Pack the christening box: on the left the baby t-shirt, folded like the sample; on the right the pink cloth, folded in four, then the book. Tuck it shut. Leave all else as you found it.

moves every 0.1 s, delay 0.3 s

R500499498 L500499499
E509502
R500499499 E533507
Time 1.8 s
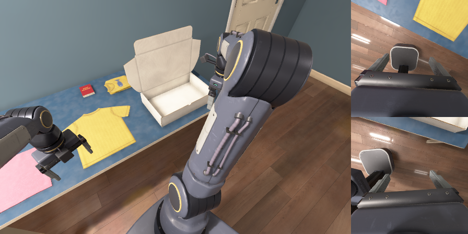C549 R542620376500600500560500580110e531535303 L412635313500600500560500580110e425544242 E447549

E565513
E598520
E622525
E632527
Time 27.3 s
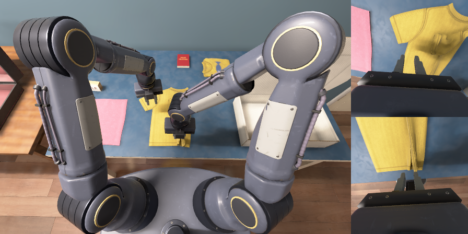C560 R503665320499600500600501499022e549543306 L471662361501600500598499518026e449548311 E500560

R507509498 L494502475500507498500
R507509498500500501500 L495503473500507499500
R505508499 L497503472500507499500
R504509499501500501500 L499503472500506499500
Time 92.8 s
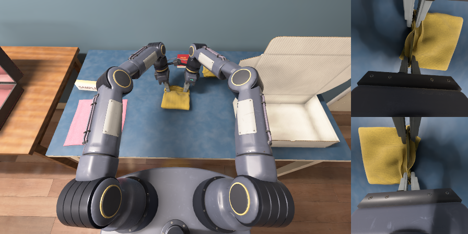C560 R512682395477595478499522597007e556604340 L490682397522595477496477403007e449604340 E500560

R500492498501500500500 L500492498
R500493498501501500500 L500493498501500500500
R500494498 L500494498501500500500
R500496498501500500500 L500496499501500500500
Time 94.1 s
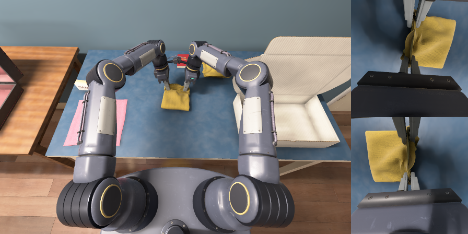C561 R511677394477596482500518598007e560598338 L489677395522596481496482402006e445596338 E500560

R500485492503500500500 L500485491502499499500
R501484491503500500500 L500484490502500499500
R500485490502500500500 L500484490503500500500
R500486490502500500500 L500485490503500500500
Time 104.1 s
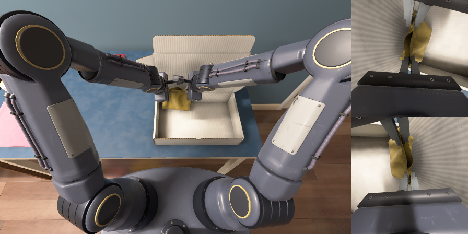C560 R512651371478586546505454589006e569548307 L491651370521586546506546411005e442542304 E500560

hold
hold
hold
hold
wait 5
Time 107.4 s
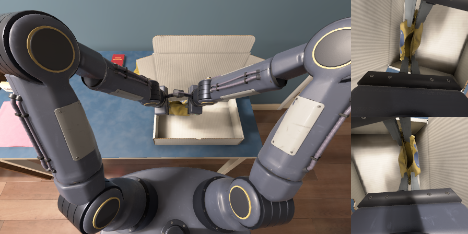C560 R512659356478590538504462592006e569547306 L491659355521590538506538408005e447541302 E500560

R500508487496500500500 L500508488496500500500
R500508488496499500500 L500508488496501500500
R500508489496499500500 L500509488496501500500
R500509489496499499500 L500509489496500500500
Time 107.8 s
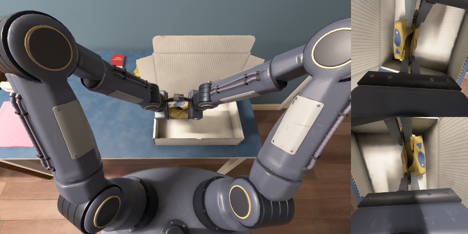C560 R512662350477592532503468595006e569547307 L491662350522592533505532405005e445542304 E500560

R500509490496500499500 L500509490496500500500
R500509491497500500500 L500509491496500500500
R500509491497500500500 L500509492497500500500
R500509492497499500500 L500509492497501500500
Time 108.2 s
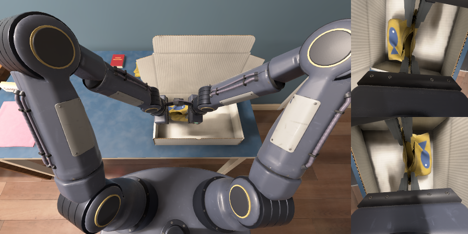C560 R512666346478594526502474596006e569549309 L491666346522594527504526404005e444544306 E500560

R500508493497499500500 L500508493
R500508494498500500500 L500508494498500500500
R500508494498500500500 L500508494497500500500
R499508494498500500500 L500508495
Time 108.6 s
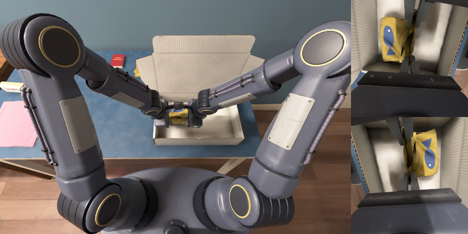C560 R512670343477595521501478598006e569551312 L491670342522595522503522402005e445546309 E500560

R499507496498500500500 L500507495498500499500
R500505496498500500500 L500505495498500500500
R500503497 L500503497
hold
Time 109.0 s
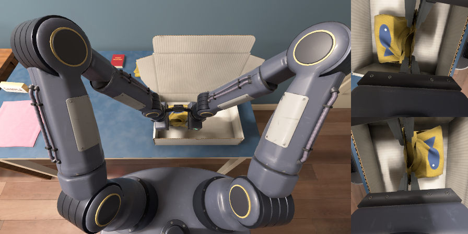C560 R512674340477596518502481598006e568553314 L491674340522596519503519402005e446548312 E500560

hold
R500500499
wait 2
R500500497 L499500497
R500500494 L499500495500501499500
R500500493 L499499493
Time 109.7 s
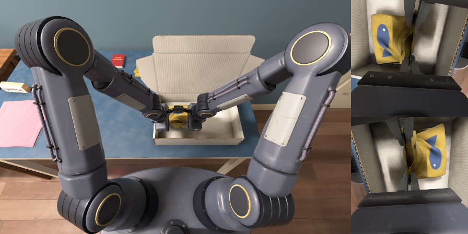C560 R512675340477596517502483598006e568554315 L491675340522596518503517402005e447549313 E500560

R500500493 L499499493
R500500493499499500500 L500500494499500500500
R500499494498499500513 L500500494498500500515
R500500495497500499500 L500500494496500500500
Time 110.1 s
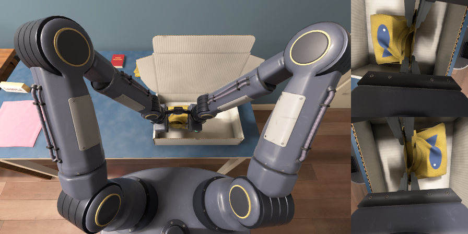C560 R512675338477596517502483598006e567554315 L491675338523596518503518402005e447548312 E500560

R500500494496500499527 L500500493495501500529
R500499493495499500500 L500500493495501500500
R500498493495499500511 L500499493496500500537
R500499494495500500500 L500498494496500500500
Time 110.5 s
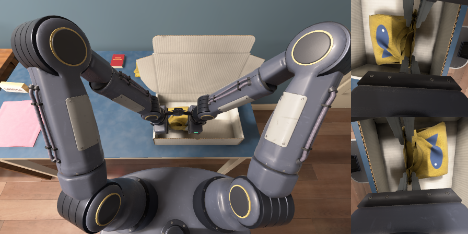C560 R512675336478596515501485599017e568554315 L491675336523596515503515401005e444549313 E500560

R500499494496500500500 L500498494495501500500
R500498495496499500500 L500498495495501500500
R500497495496499500500 L500498495496501500500
R500496495496500500500 L500496495497500500500
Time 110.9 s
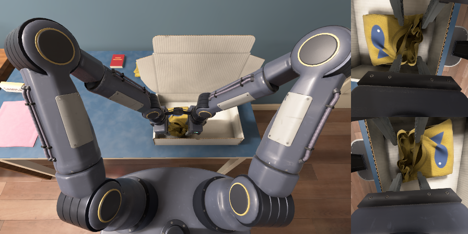C560 R512675334478597507500493600042e572557316 L491675334523597508502508400042e437552315 E500560

R500495495497500500500 L500495495497500500500
R500496497 L500496497
hold
L500499499
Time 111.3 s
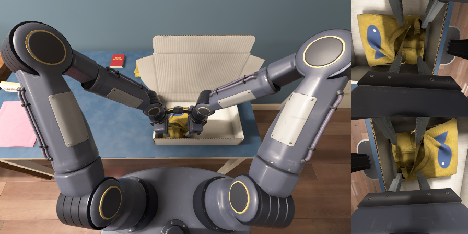C560 R513674332478598501499499600042e576558316 L491674332523597502501501400042e433554316 E500560

hold
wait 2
R500495498 L500495499
R500490498 L500490498
R500486498 L499487497
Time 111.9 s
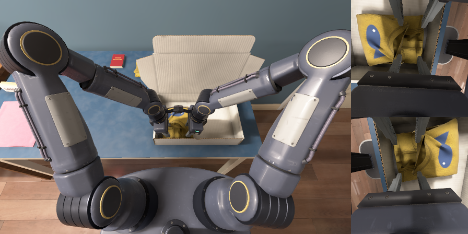C560 R513673331478597500499500600042e576558316 L491673331523597500501500400042e431554316 E500560

R501484498500500501500 L498485498
R502483499 L498483500501500499500
R503483500500500501500 L497483500
R505482501 L496482500500500499500
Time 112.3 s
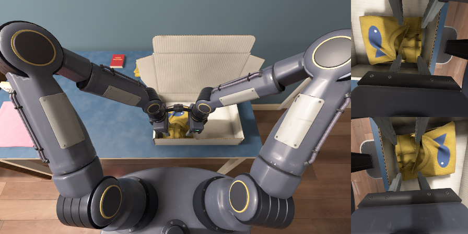C560 R513669331478597500499500600042e578556313 L490669331523597500501500400042e430552313 E500560

R507483502500500502500 L494483501
R508484503 L493484503500500499500
R508486503500500501500 L493486504500500498500
R507488503 L493488503
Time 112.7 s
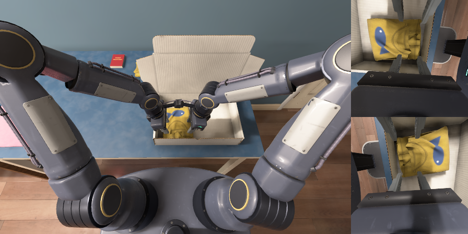C560 R514662331476597500499500600042e582553308 L489662331524597501501500400042e425549308 E500560

R506490503500500501500 L494490502500500499500
R504494501 L497494501
hold
hold
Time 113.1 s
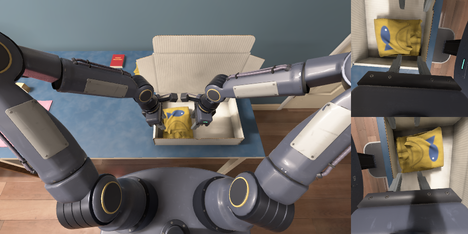C560 R518656333475597500499500600042e587551302 L486656333526597501501500400042e420548303 E500560

hold
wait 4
R498504501 L501503499
R496508502501500499500 L503508500
R495510504 L503511500501500501500
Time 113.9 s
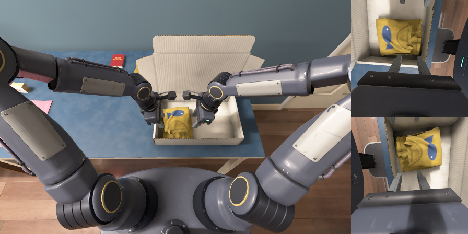C560 R519654333474596500499500600042e588551301 L485654333526597501501500400042e419547302 E500560

R494512504501500499500 L502512500
R494514503 L503514500501500501500
R494515503501500499500 L503516501501500501500
R495516503502500499500 L503517501501500501500
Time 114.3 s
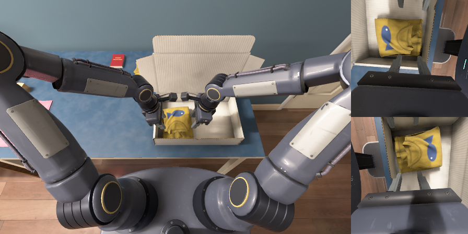C560 R517657334475597500499499600042e586552304 L486658333526597501501501400042e421548304 E500560

R495516502502500499500 L503516500501500502500
R496517501501500499500 L503517499e512507512
R497517501501500499500 L502517499502500501500e510508512
R497516500 L501516499e510507511
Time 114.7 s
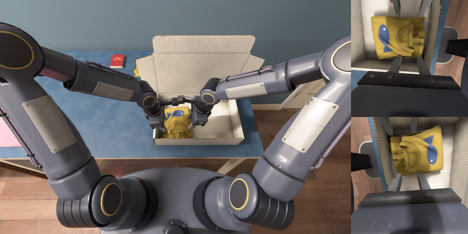C560 R515664336476597502499498600042e582555310 L488665334524597502501502400042e425551310 E500560

R497516499e493509512 L501515499e511507510
R498515499e494510511 L501515500e510507510
R499514499e493508510 L501514499e509507509
R499512499e494507508 L501511499e508506507
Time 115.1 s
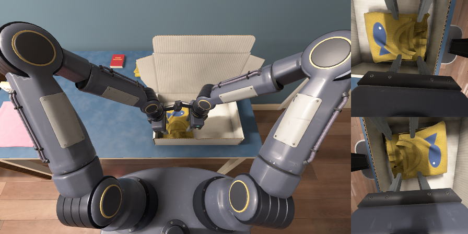C560 R513672337477597503499497600042e577558315 L489672334522597504501504400042e430554315 E500560

R499510498 L501509499e507505506
R500505499 L500505499e504503504
Le501501501
hold
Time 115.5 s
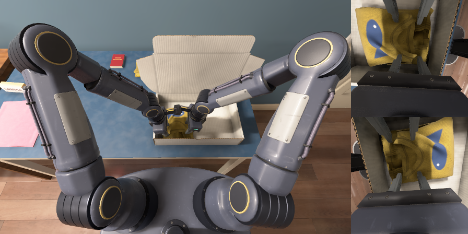C560 R513679337477597503499497600042e574562320 L489679334522597504501504400042e434556318 E500560

hold
R500501499502501499500 L499501500502499500500
R499501499504501499500 L499502500503498500500
R499500498504500500500 L500500499503499499500
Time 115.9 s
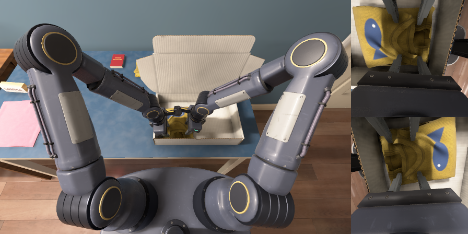C560 R513680337477597503499496600042e574562320 L489680334522597504501504400042e435557319 E500560

hold
R500500499501500500500 L500500499501500500500
hold
R500500499500500500494 L500500499501500500494
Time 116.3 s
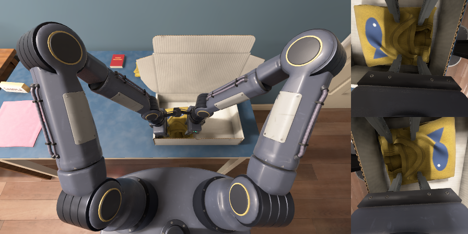C560 R512680337478597508500492600042e570560320 L489680334523597507502507400042e439555318 E500560

R500500500
hold
hold
hold
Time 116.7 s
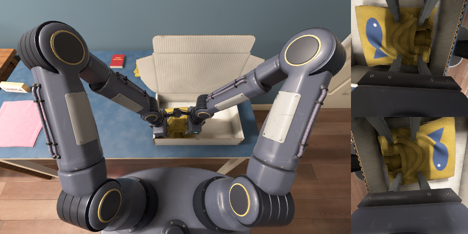C560 R512680337478597508500492600042e569560320 L489681334523597509502508400042e441554318 E500560

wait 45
R500500499500500500494 L500500500500500500494
hold
R500499500
hold
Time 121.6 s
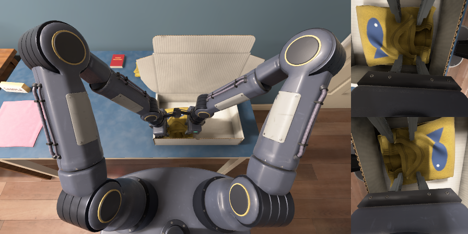C560 R512681337478597508500492600036e569560320 L489680334523597509502509400036e441554318 E500560

hold
hold
hold
hold
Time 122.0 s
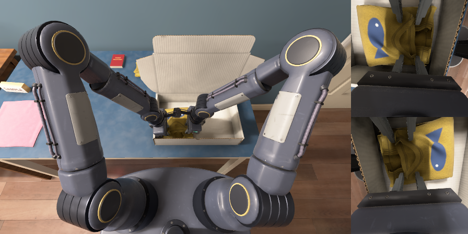C560 R512680337478597508500492600030e570560320 L489681334523597509502508400030e441554318 E500560

R500500499
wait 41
R500500499501501500494 L500499500500500500494
hold
R499499500500500500500
hold
R500500499
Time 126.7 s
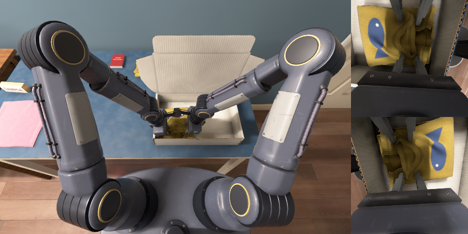C560 R512681337478597509501491600030e569560320 L489680335523597509502508400030e440555318 E500560

L500500499
hold
hold
hold
hold
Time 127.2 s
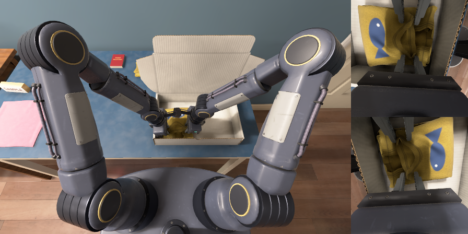C560 R512681337478597509501491600024e569560320 L489681335523597509502508400024e440555318 E500560

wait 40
R500500499500500500494 L500500499500500500494
R500500500 L500500500
hold
hold
R500499499500500500497
L500499499500500500497
hold
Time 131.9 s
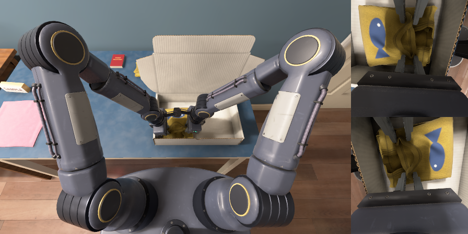C560 R512681337478597508500491600019e569560320 L489681335523597509502508400018e440555318 E500560

hold
R500500499500500500496 L500500499500500500497
L500500500500500500497
R500500500 L500500500500500500497
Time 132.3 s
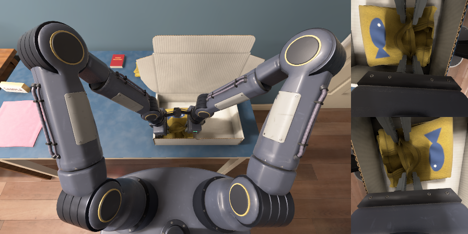C560 R512680337478597508500491600016e569560320 L489680335523597508502508400016e440555318 E500560

hold
hold
hold
R500500499500500500496 L500500499500500500497
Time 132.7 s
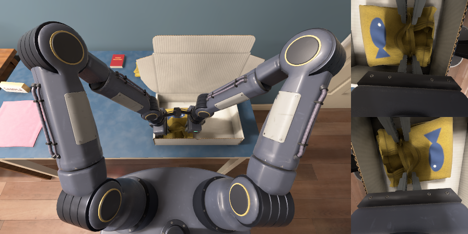C560 R513681338478597508500491600012e569560320 L489681335523597508502508400013e440555318 E500560

hold
R499500499500500500496
hold
hold
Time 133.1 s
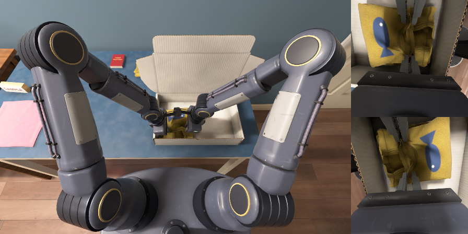C560 R513681338478597508500492600012e570560320 L489681335523597508502508400006e440555318 E500560

R500499499500500500497
hold
R500500499500500500503
hold
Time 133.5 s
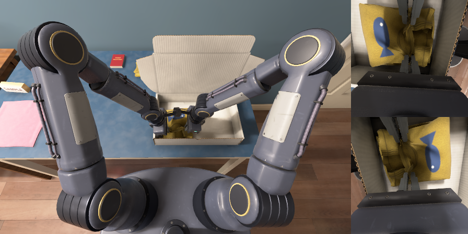C560 R512681338478597508500492600005e569560320 L489681335523597508502508400006e440555318 E500560

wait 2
R500497499 L500497499
R500494499 L500494499
R500492499 L500492499
R500491499 L500491498
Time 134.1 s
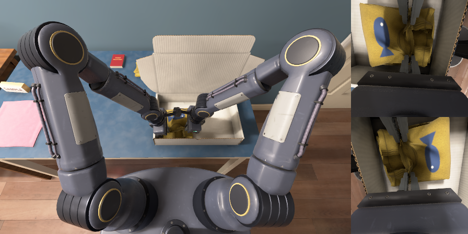C560 R512681338478597508500492600006e570560320 L489681335523597508502508400006e440555318 E500560

R500491498 L500491498
R500491498 L500491499501501500500
R500491499 L500492499
R500493499 L500493499
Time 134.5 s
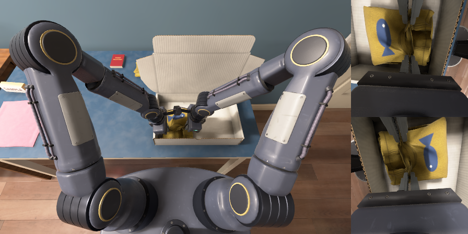C560 R512677338478597508500492600006e571559318 L489677335523597508502508400005e437554316 E500560

R500496499 L500496499
hold
hold
hold
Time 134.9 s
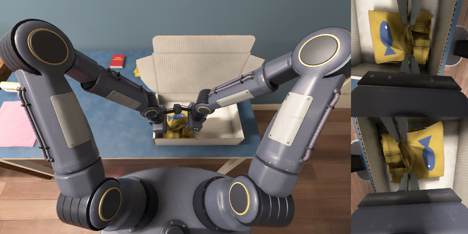C560 R512674337478597508500492600006e573557316 L489674335523597509502509400005e435552314 E500560

hold
R500503499
R500506499
R500507500
R500507500
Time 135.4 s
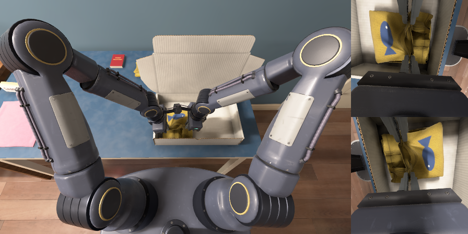C560 R512674337478597508500492600006e573557316 L489674335523597509502509400005e435552314 E500560

R500505499
R500502499500500500512 L500499499
R500500498
R500499497
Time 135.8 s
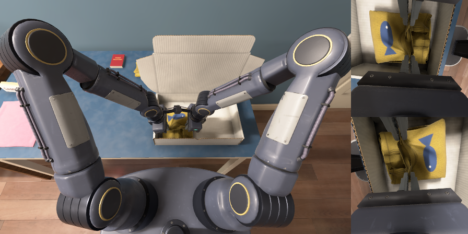C560 R512677338478597508500492600006e572558318 L489674335523597509502509400005e435552314 E500560

hold
R500498499
hold
hold
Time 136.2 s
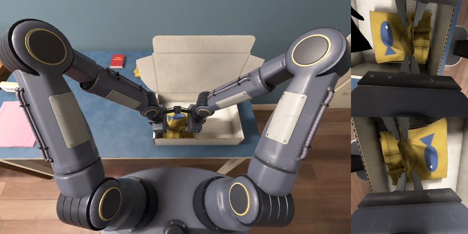C560 R512677337478597508500492600018e571558318 L489674335523597509502509400005e435552314 E500560

hold
R499497499501500500500
R499494499
R499494499
R499495500
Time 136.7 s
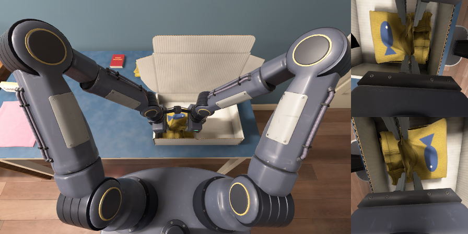C560 R512677337478597508500492600018e571558318 L489674335523597509502509400005e435552314 E500560

hold
hold
hold
R500500499500500500491
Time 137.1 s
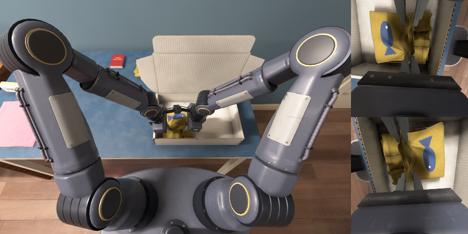C560 R512675337478597509500491600018e572557316 L489674335523597509502509400005e435552314 E500560

R500499499500500500491
R500499499500500500491
hold
hold
R500500499500500500495
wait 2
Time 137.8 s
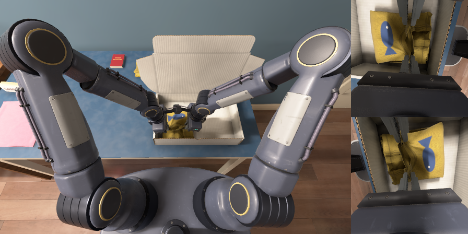C560 R512675337478597509500491600008e572557316 L489674335523597509502509400005e435552314 E500560

hold
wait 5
R500498498
R500495497
R501493497
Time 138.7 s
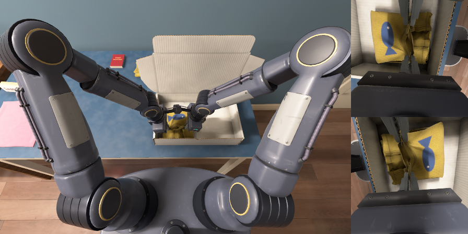C560 R512675337478597509500491600004e572557316 L489674335523597509502509400005e435552314 E500560

R501492496
R501494496
hold
hold
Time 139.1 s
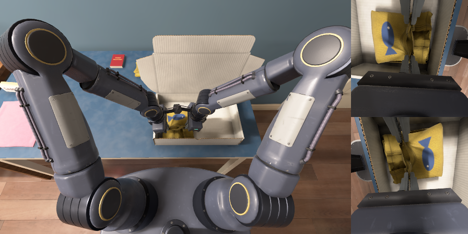C560 R512673336478597509500491600004e573556315 L489674335523597509502509400005e435552314 E500560

hold
R500494502 L500495502
R500489504 L500489504
R500486504499500500500 L500486505499500500500
R500486503 L499486505
